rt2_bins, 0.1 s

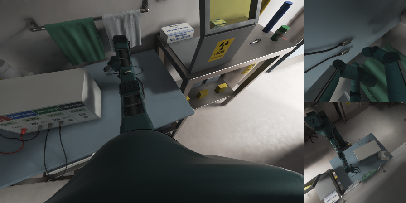R 711 133 68, 37 67 -64, 31 56 77, 35, tips 0 29 106, 21 12 152, -21 12 152. Base. Camera 96 -15 599, 50 -11 -86, -22 -98 0

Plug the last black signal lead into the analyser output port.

0 128 128 123 128 128 128 195 128 128 128 128 128 128 128 128 128 128 128 128
